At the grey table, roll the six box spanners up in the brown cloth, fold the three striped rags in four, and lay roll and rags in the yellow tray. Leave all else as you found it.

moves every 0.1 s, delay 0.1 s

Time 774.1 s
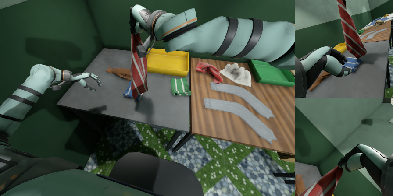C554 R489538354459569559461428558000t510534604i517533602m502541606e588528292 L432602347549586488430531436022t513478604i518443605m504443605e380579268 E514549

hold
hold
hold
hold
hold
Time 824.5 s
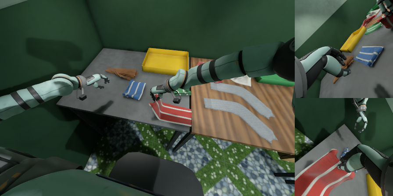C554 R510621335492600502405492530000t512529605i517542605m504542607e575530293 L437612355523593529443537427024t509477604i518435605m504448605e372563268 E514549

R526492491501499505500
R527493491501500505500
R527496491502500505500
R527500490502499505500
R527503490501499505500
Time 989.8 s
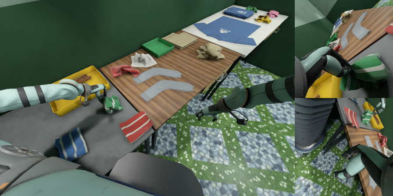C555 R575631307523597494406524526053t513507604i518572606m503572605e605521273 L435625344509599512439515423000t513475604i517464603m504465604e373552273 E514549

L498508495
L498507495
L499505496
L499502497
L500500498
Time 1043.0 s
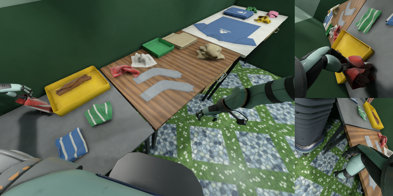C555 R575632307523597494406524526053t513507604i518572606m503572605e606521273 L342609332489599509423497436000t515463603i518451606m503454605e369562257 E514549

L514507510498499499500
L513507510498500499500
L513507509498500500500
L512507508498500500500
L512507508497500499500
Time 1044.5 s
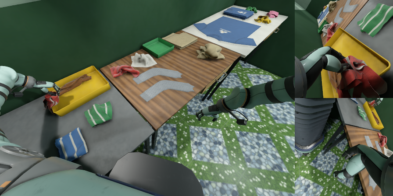C555 R575632307523597494406524526053t513507604i518572606m503572605e606521273 L360624348492599494424490436000t515463603i518451606m503454605e377570274 E514549

hold
hold
hold
hold
hold
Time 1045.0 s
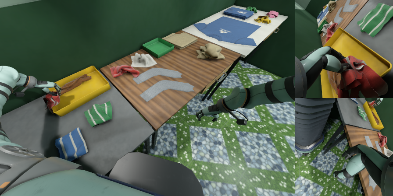C555 R575631307523597494406524526053t513507604i518572606m503572605e606521273 L360624348492599494424490436000t515463603i518451606m503454605e377570274 E514549

hold
hold
hold
hold
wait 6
L502498500499500501500
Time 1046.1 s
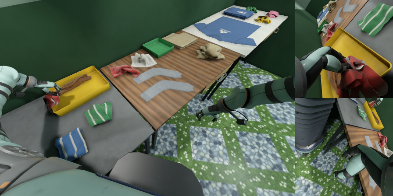C555 R575632307523597494406524526053t513507604i518572606m503572605e606521273 L360624348492599494424490436000t515463603i518451606m503454605e377570274 E514549

L504499502498500502500
L507501504498500503500
L510501505497500504500
L511502507496500505500
L512503508495500506500
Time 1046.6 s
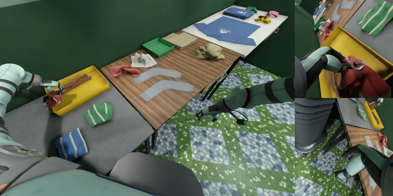C555 R575632307523597494406524526053t513507604i518572606m503572605e606521273 L363626350487598489424483437000t515463603i518451606m503454605e378570276 E514549

L512503508495500506500
L512502508495500506500
L512503508496500506500
L512504508496500505500
L511504507496500505500
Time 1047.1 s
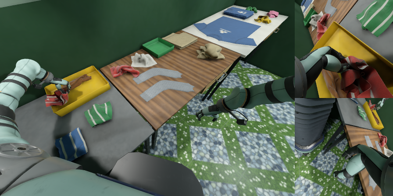C555 R575632307523597494406524526053t513507604i518572606m503572605e606521273 L369629355476595480427468439000t515463603i518451606m503454605e381571282 E514549

L510504506496500505500
L510504506497500504500
L510504506497500504500
L509505506497500504500
L509505506497500504500
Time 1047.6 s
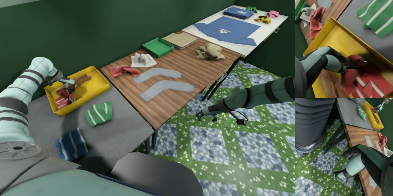C555 R575631307523597494406524526053t513507604i518572606m503572605e605521273 L374633359467590472431457442000t515463603i518451606m503454605e388572290 E514549

L509504505497500504500
L508503504497500504500
L506501503498500503500
L504500502
L502499500500500501500
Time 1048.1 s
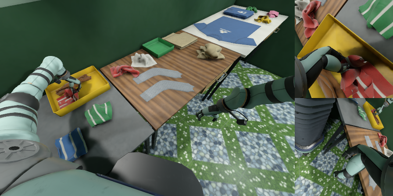C555 R575632307523597494406524526053t513507604i518572606m503572605e605521273 L377635362462587468433451444000t515462603i518451606m503454605e392573295 E514549

hold
hold
hold
L501499499
L502500499
L504502500499500501500
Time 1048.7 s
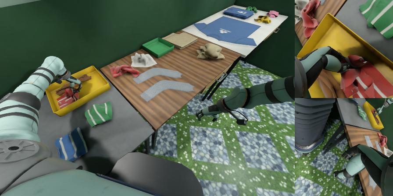C555 R575631307523597494406524526053t513507604i518572606m503572605e605521273 L377635362462587468433450444000t515462603i518451606m503454605e393573296 E514549

L505504502498500502500
L505505502499500502500
L506506502499500502500
L505506502499500502500
L504504502
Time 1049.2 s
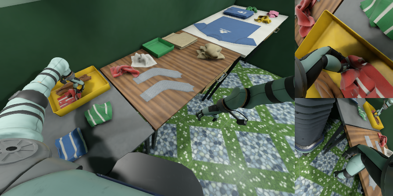C555 R575632307523597494406524526053t513507604i518572606m503572605e605521273 L380639364459585466435447446000t515462603i518451606m503454605e397575299 E514549

L504504501
L504504500
L502503499
L502502499
L502501500
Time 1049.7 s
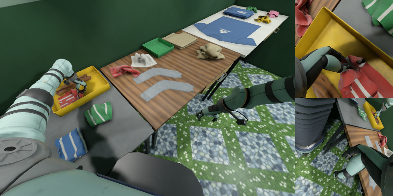C555 R575631307523597494406524526053t513507604i518572606m503572605e605521273 L381643365459584465435446446000t515462603i518451606m503454605e400576302 E514549

L502500499
L502499499
hold
hold
hold
L500498498501500499500
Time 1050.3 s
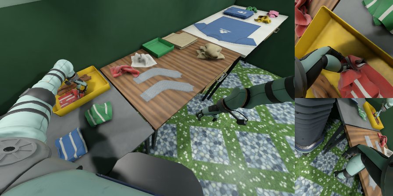C555 R575632307523597494406524526053t513507604i518572606m503572605e605521273 L381643366459584466435446446000t515462603i518451606m503455605e401576302 E514549

L500497498503500497500
L500497498505500493500
L500498497508500490500
L501499497510500489500
L500498497510500488500t499487494i499516494m501505498
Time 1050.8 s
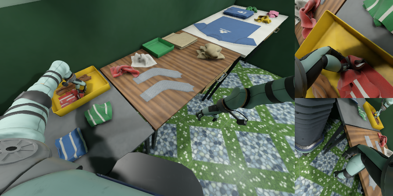C555 R575632307523597494406524526053t513507604i518572606m503572605e605521273 L381643366467590472431457442000t515462603i518451606m503455605e397577298 E514549

L500498498511500487500t500484492i499518492m501506497
L500499498511500487500t500481490i498520491m501507496
L499499498510500489500t500478488i495522490m500508496
L500499498509500490500t500475485i493522489m500509495
L501499498506500492500t502472483i495525487m500509495
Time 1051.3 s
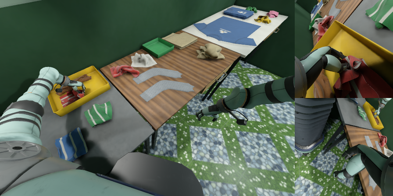C555 R575632307523597494406524526053t513507604i518572606m503572605e605521273 L381643366491599493424489436000t516462603i521452606m504456604e392581290 E514549

L501499498504500495500t502472483
Lt502475486i497524488m501507496
Lt503474485i498525488m502508496
Lt502475485m502507496
Lt501481491i498520492m501505498
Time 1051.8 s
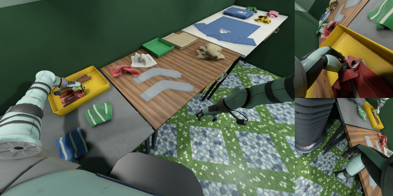C555 R575632307523597494406524526053t513507604i518572606m503572605e605521273 L382644366497600498423497436000t515462603i519451606m504456604e392582290 E514549

Lt499488495i498513495m499500500
Li500492500m500491500
Li501492500
Li501482501m501486503
Li500482500m500484504
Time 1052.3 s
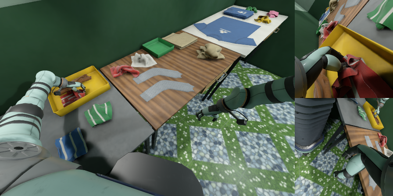C555 R575632307523597494406524526053t513507604i518572606m503572605e605521273 L382644366497600498423496436000t516457601i517443607m503450604e392582290 E514549

Li500482499m500484503
Li500484498m500485501
Lm500486499
Li501492499m500486499
Li501495499m500486498
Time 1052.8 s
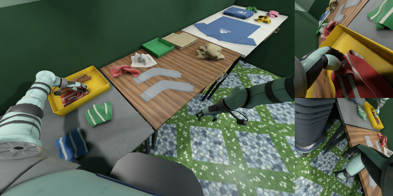C555 R575631307523597494406524526053t513507604i518572606m503572605e605521273 L382644366497600498423497436015t514450598i517418606m504427608e392582290 E514549

Lm500489498
Lm500494498
Li500499500
hold
hold
hold
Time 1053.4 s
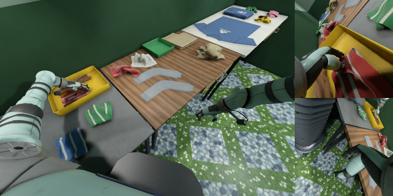C555 R575632307523597494406524526053t513507604i518572606m503572605e605521273 L382644366497600498423497436024t514450598i518413605m504413605e392582290 E514549

L501497499
L501495499
L501493498
L502491498
L502489498
L502488498
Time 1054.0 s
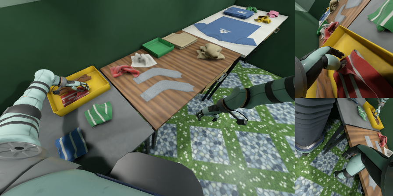C555 R575631307523597494406524526053t513507604i518572606m503572605e605521273 L382641366497600498423496436024t514450598i518414605m504413605e390581288 E514549

L502487498500499500500
L503486499501498500500
L505484498502497500500
L506481498502495500500
L507479497502494500500
